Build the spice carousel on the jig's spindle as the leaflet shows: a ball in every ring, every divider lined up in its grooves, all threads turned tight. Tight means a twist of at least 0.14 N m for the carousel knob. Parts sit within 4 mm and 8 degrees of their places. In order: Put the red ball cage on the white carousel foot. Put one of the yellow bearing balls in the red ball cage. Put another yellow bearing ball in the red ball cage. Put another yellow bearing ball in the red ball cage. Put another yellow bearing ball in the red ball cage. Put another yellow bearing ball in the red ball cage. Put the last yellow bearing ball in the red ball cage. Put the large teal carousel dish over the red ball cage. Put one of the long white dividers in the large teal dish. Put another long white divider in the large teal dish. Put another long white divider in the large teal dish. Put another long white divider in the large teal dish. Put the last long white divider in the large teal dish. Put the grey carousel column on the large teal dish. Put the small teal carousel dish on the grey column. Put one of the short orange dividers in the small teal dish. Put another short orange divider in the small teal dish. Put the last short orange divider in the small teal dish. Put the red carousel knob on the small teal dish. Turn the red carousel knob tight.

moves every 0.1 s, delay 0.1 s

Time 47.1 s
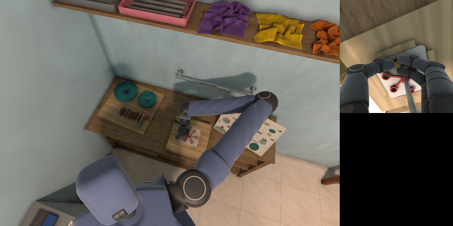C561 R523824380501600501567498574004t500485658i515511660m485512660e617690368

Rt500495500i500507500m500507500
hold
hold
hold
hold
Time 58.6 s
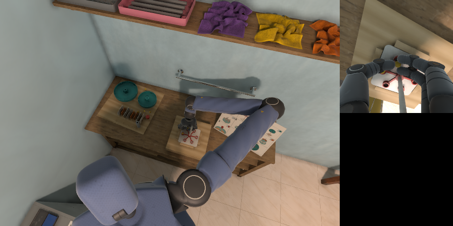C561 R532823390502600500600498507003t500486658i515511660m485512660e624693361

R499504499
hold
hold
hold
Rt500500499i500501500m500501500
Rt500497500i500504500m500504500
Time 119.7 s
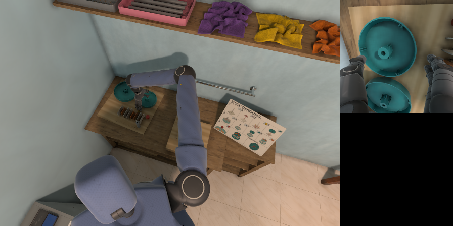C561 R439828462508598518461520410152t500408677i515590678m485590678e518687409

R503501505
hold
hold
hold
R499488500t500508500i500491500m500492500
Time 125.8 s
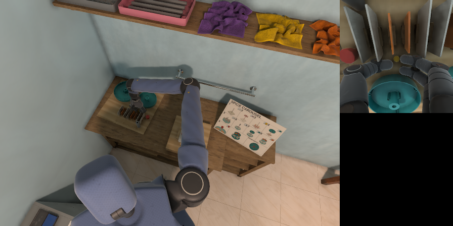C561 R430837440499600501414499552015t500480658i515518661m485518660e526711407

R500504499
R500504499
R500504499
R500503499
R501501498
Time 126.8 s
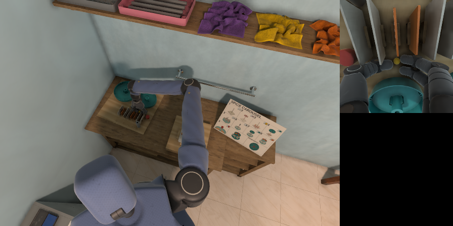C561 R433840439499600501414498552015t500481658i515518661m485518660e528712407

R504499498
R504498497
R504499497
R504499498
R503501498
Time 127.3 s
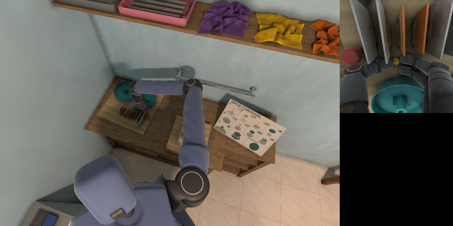C561 R435840438499600501414498552015t500481658i515518660m485518660e531712407

R501503499
R499498499
R500498499t500499501i500501500
hold
hold
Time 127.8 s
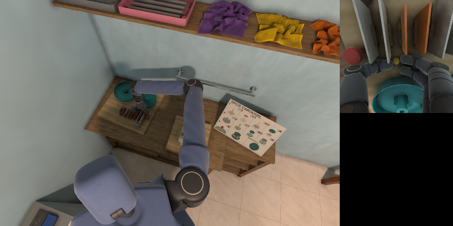C561 R436840438499600501414498552015t500481658i515518660m485518660e531712407

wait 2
Rt500504501i500496500m500495500
Ri500495500
R499499499t500505500i500495500m500494500
Rt500499500i500499500m500494500
Rm500494500
Ri500500499m500494499
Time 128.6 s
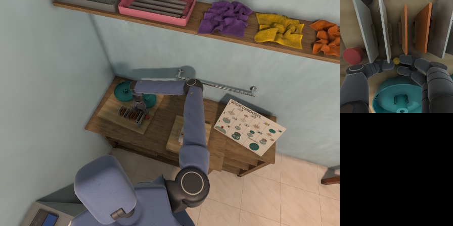C561 R435840438499600501414498552008t500483659i515515661m485511661e531712407

Rt500502499i500498499m500500499
Rm500501499
Rt500503499i500497499
hold
hold
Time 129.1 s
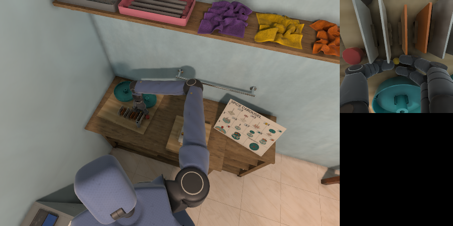C561 R435840438499600501414498552006t500484658i515515660m485509659e531712407

hold
R500489499
R504479499
R520474500
R537477498500498500500
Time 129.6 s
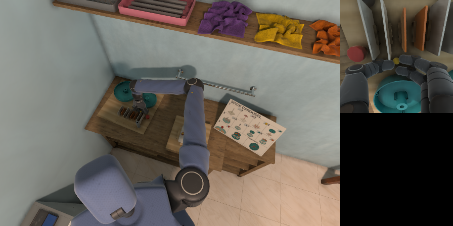C561 R437834438499600501414498552006t500484658i515515660m485510659e537708406

R548483491500499500500e548487493
R552489480500501500500e551492490
R549491470500503500500e552495487
R545490463500505500500e550496485
R541488458499506500500e546496484
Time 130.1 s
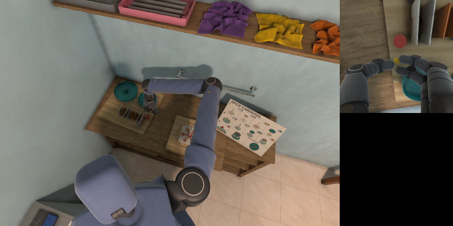C561 R463827429498600502415497553006t500484658i515515660m485510659e565703400

R539488456499506500500
R538487454499507499500
R537488454499507499500
R537488454499506500500e541495478
R538488454499505500500e540494476
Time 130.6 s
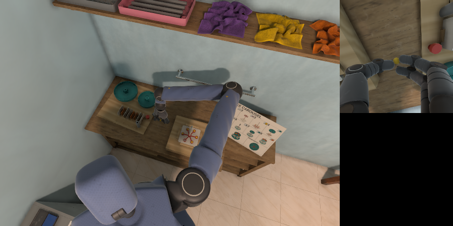C561 R484821405498600503423497563006t500484658i515515660m485510659e589701389

R539488454499504499500e542495474
R540490456499503499500e542497471
R542491457e545499466
R545492459499499499500e548498461
R545494463499496499500e547497458
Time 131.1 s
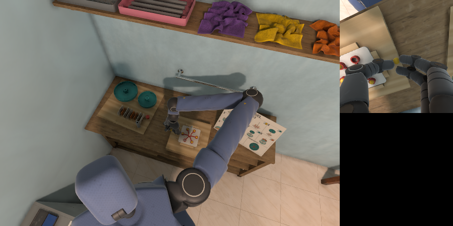C561 R507816381498600503426497567006t500484658i515515660m485510659e613699372

R544496468499494499500e546498455
R537500475499493499500e538501459
R529505480499494499500e530501466
R516508488
R506510495
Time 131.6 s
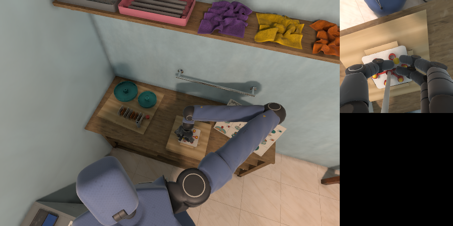C561 R527816367498600502419497559006t500484658i515515660m485509659e629698354

R501507499
hold
hold
hold
hold
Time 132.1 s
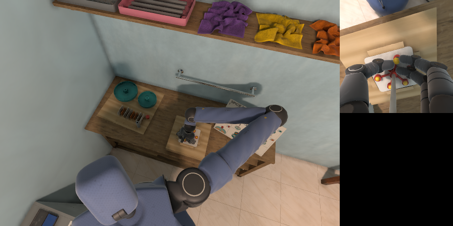C561 R528819367499600501419498559006t500484658i515515660m485510659e629699354

hold
R499505499500499500500
R499511499
R499511499
R499508499
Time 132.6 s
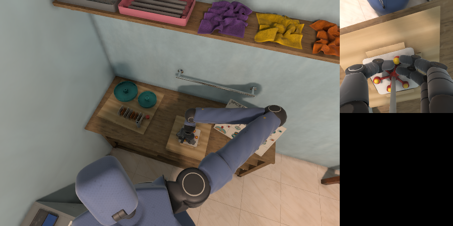C561 R527823367499600501419498559006t500484658i515515660m485510659e629701354

hold
R499500498
hold
hold
R501499501501502499500
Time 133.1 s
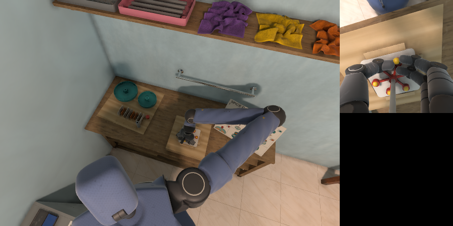C561 R527824366498600501419498559006t500484658i515515660m485510659e628702354

R501499504503505499500
R501498504503507498500
R501498503502506498500
hold
R499499500501501499500
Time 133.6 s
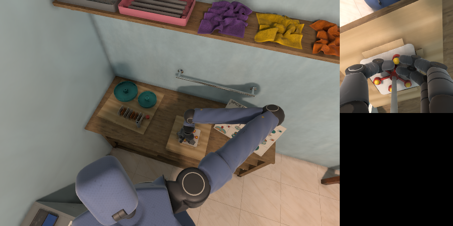C561 R528824369501600505424498565006t500484658i515515660m485510659e627702356

hold
hold
hold
Rt500501500i500498500
Rt500499500i500499500
Rt500498500i500502500m500502500
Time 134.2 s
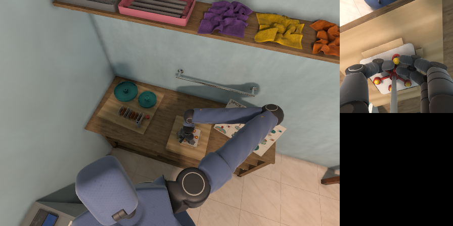C561 R528824369502600505425498566006t500484658i515515660m485510659e627702356

Rt500497500i500503500m500503500
Rt500496500i500505500m500505500
hold
Rt500499500
Ri500500499m500504500
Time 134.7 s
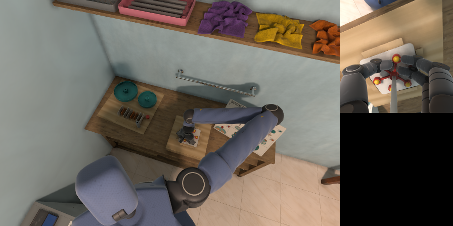C561 R528824369502600505425498566015t500479658i515520660m485514659e627702356

R499493499i500499500
R499483499i500499500m500503501
R493473502501496499500
R481467506502489498500e488486517
R471468511503482497500m500501500e477484529
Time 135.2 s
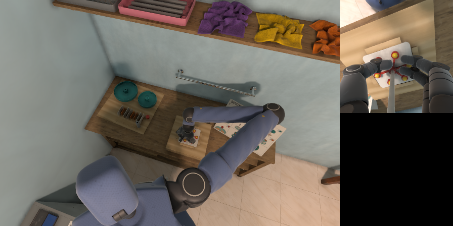C561 R525814370502600507420497560016t500480658i515519660m485518660e624698360

R465474514504477497500
R466478517506474497500
R471477519506473497500
R478476520507472497500
R485475521507471499500
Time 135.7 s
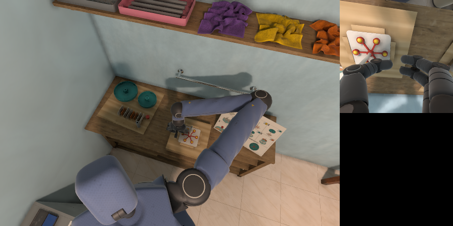C561 R509802381501598518401498516016t500480658i515519660m485518660e611692373

R491473522507470500500e517490485
R498473522507471500500
R503474521507470501500
R508476516506469502500
R513477509506469502500
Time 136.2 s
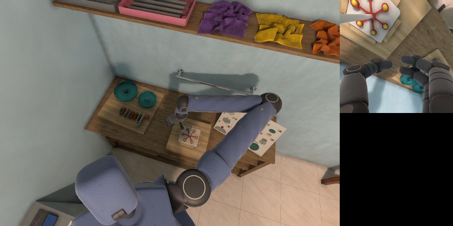C561 R509788393487596526408499460016t500480658i515519660m485519660e624689360

R518478503506469503500
R520481497505469504500
R523483492504468504500
R525485488503468504500
R527486484502468504500
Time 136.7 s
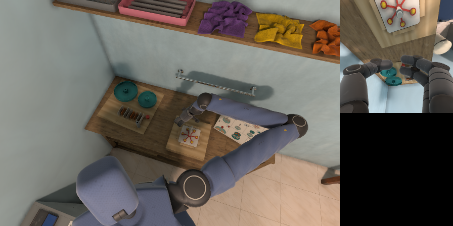C561 R520779391467593519447499415016t500480658i515519660m485519660e644691329

R527487482502469504500
R527489480501471503500
R525491481501473503500
R521492484500478503500
R517494486500482502500
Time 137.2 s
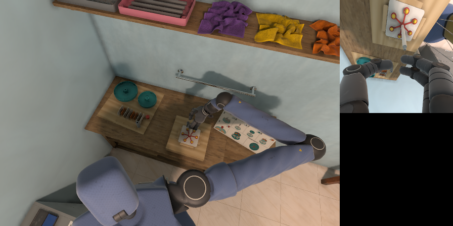C561 R534773381455589502496500400016t500480658i515519660m485519660e653692308

R511495490499488501500
R506497493499493500500
hold
hold
hold
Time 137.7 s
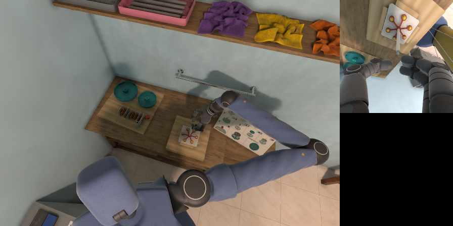C561 R537772378454589496508500400016t500480658i515519660m485519660e653692306

R499499499500499500500t500499502i500501502m500501502
Rt500487512i500513511m500513511
R499498499500500500500t500463521i500538520m500538520
Rt500440517i500560517m500560517
Rt500444506i500556506m500556506
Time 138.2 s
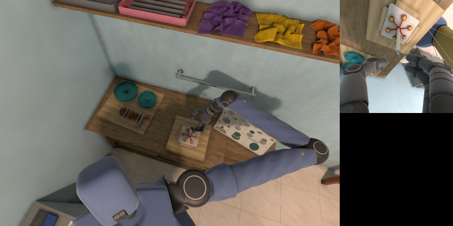C561 R537772378454589495509499400086t500445680i515554681m485554681e653692306

Rm500535498
Rt500484496i500516496m500516496
hold
Rt500496499
R496500501500501500500t500506500i500493500m500493500
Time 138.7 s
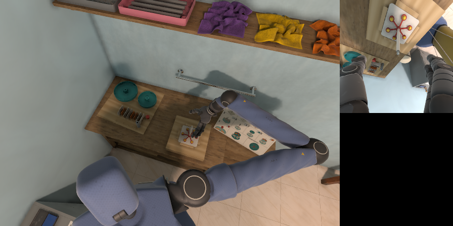C561 R537772378454589495509499400152t500408677i515590678m485590678e653692306

R486503508500504500500t500512500i500488500m500488500
R477506516500506500500i500488500m500488500
R470508522500508500500t500509499i500489499m500489499
R466509525501509500500t500507500i500489500m500489500
R461510528501511500500t500507500i500488500m500488500
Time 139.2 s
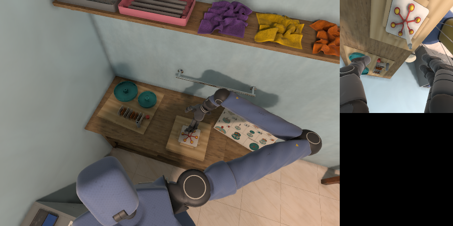C561 R525776388454589500497499400127t500423677i515572678m485572678e648692321

R457511531501512500500t500507500i500488500m500487500
R455511532501512500500t500507500i500488500m500488500
R455512533501513500500t500507500i500488500m500488500
R455511533501513501500t500508499i500488500m500488500
R455512533501512501500t500509500i500488500m500488500
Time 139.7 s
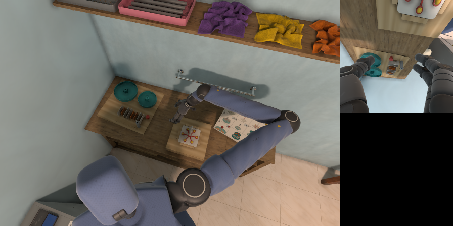C561 R502784406456589510475498403098t500434677i515554678m485554678e634695348

R455512533501512500500t500510500i500488500m500488500
R456512532501513500500t500510500i500488500m500488500
R455511533502513500500t500510500i500488500m500488500e461484543
R455512533502513500500t500510500i500488500m500488500e459482542
R453511536502513500500t500512500i500495500m500495500e454492542
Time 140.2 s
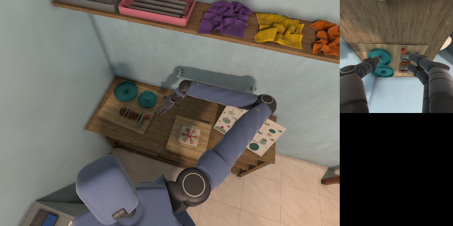C561 R478791425459589520454499411065t500449677i515537678m485536678e612693372

R453513534501513500500t500512500i500495500m500495500
R455512533501513500500t500512500
R455511533501513500500t500501500i500499500m500499500
R456512533501512500500t500502499i500496499m500497499e451509529
R455511533501512501500t500505500i500499500m500499500e449508526
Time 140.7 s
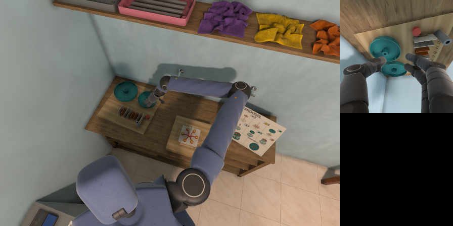C561 R454799445465589528435499424049t500460677i515532678m485532678e585697391

R454512533501513500500t500505500i500498500m500498500
R455513533501513500500t500503500
R455511534502512500500i500501500m500501500
R455511534502513500500t500502500i500501500e442512517
R455512533501513500500e438510515
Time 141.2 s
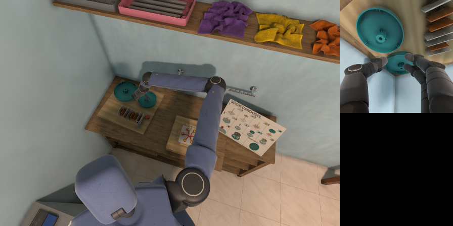C561 R430807464473589536419499441043t500465676i515531678m485531678e554702403

R455512533501512500500
R455512534501512500500
R457511533502513500500
R458511532502512500500
R462512529501511500500e439512498
